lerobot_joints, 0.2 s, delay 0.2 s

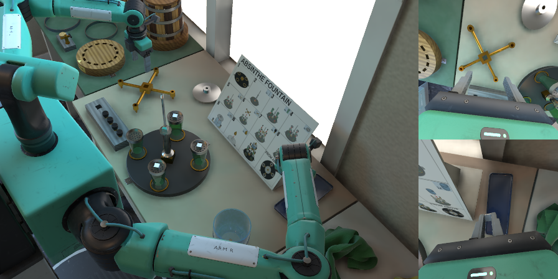R joints 94 54 -104 102 -102 62 -144, 652 -291 95, 33 9 -94, 26 -97 0, 15. L joints 119 65 -121 106 100 -82 37, 545 399 171, 0 0 -100, 0 -100 0, 74. Torso joints 588. Base. Camera -41 -707 1174, 42 50 -76, 78 -63 1
{"right_j1.pos": 94.4, "right_j2.pos": 54.5, "right_j3.pos": -104.2, "right_j4.pos": 102.1, "right_j5.pos": -101.8, "right_j6.pos": 62.2, "right_j7.pos": -143.8, "right_grip.pos": 14, "left_j1.pos": 118.8, "left_j2.pos": 65.0, "left_j3.pos": -121.1, "left_j4.pos": 106.4, "left_j5.pos": 99.8, "left_j6.pos": -82.2, "left_j7.pos": 37.2, "left_grip.pos": 67, "t1.pos": 587.8, "forward.pos": 0.0, "left.pos": 0.0, "turn_left.pos": 0.0}

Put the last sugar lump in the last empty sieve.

{"right_j1.pos": 96.0, "right_j2.pos": 54.1, "right_j3.pos": -103.8, "right_j4.pos": 116.9, "right_j5.pos": -105.6, "right_j6.pos": 65.9, "right_j7.pos": -133.0, "right_grip.pos": 12, "left_j1.pos": 118.3, "left_j2.pos": 65.0, "left_j3.pos": -121.3, "left_j4.pos": 106.4, "left_j5.pos": 99.5, "left_j6.pos": -81.6, "left_j7.pos": 37.3, "left_grip.pos": 67, "t1.pos": 593.0, "forward.pos": 0.0, "left.pos": 0.1, "turn_left.pos": 0.0}
